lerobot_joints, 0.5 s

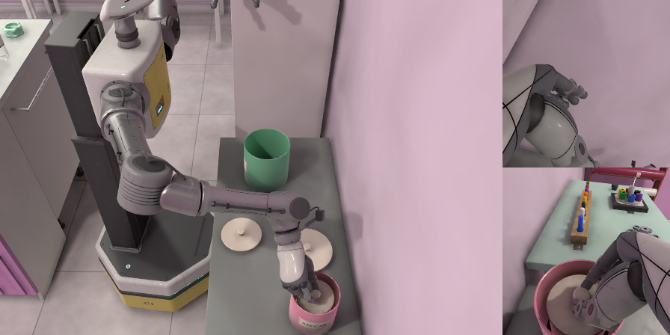R joints 88 84 -103 88 -122 69 -40, 654 -586 114, 48 -5 -88, -10 -100 0, 7, tips 16 36 133, 16 69 136, 7 48 67, -12 47 60. L joints 13 133 45 132 -87 31 -32, 371 47 549, 32 -91 -26, -95 -32 -4, 104, tips 9 10 133, 25 -112 135, 6 -113 135, -11 -113 131. Torso joints 639. Camera 571 -1160 1134, -9 69 -72, 99 13 0
{"right_j1.pos": 88.4, "right_j2.pos": 84.3, "right_j3.pos": -102.8, "right_j4.pos": 88.4, "right_j5.pos": -122.0, "right_j6.pos": 68.9, "right_j7.pos": -40.1, "right_grip.pos": 6, "right_thumb_x.pos": 16.2, "right_thumb_y.pos": 35.8, "right_thumb_z.pos": 133.2, "right_index_x.pos": 16.2, "right_index_y.pos": 68.6, "right_index_z.pos": 135.8, "right_middle_x.pos": 7.1, "right_middle_y.pos": 48.5, "right_middle_z.pos": 67.5, "right_ring_x.pos": -11.6, "right_ring_y.pos": 46.9, "right_ring_z.pos": 60.2, "left_j1.pos": 12.8, "left_j2.pos": 133.5, "left_j3.pos": 44.7, "left_j4.pos": 132.4, "left_j5.pos": -87.4, "left_j6.pos": 30.7, "left_j7.pos": -32.0, "left_grip.pos": 100, "left_thumb_x.pos": 8.8, "left_thumb_y.pos": 9.9, "left_thumb_z.pos": 133.1, "left_index_x.pos": 24.9, "left_index_y.pos": -112.5, "left_index_z.pos": 134.8, "left_middle_x.pos": 6.5, "left_middle_y.pos": -112.6, "left_middle_z.pos": 135.3, "left_ring_x.pos": -11.4, "left_ring_y.pos": -113.2, "left_ring_z.pos": 131.3, "t1.pos": 638.9}

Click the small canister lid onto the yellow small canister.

{"right_j1.pos": 88.3, "right_j2.pos": 84.2, "right_j3.pos": -102.8, "right_j4.pos": 88.4, "right_j5.pos": -122.1, "right_j6.pos": 68.8, "right_j7.pos": -39.9, "right_grip.pos": 9, "right_thumb_x.pos": 15.9, "right_thumb_y.pos": 34.3, "right_thumb_z.pos": 132.6, "right_index_x.pos": 16.2, "right_index_y.pos": 70.4, "right_index_z.pos": 135.7, "right_middle_x.pos": 7.0, "right_middle_y.pos": 48.4, "right_middle_z.pos": 68.2, "right_ring_x.pos": -11.6, "right_ring_y.pos": 46.9, "right_ring_z.pos": 60.3, "left_j1.pos": 12.8, "left_j2.pos": 133.5, "left_j3.pos": 44.7, "left_j4.pos": 132.4, "left_j5.pos": -87.4, "left_j6.pos": 30.7, "left_j7.pos": -32.0, "left_grip.pos": 100, "left_thumb_x.pos": 8.8, "left_thumb_y.pos": 9.9, "left_thumb_z.pos": 133.1, "left_index_x.pos": 24.9, "left_index_y.pos": -112.4, "left_index_z.pos": 134.9, "left_middle_x.pos": 6.5, "left_middle_y.pos": -112.6, "left_middle_z.pos": 135.3, "left_ring_x.pos": -11.4, "left_ring_y.pos": -113.2, "left_ring_z.pos": 131.3, "t1.pos": 638.9}
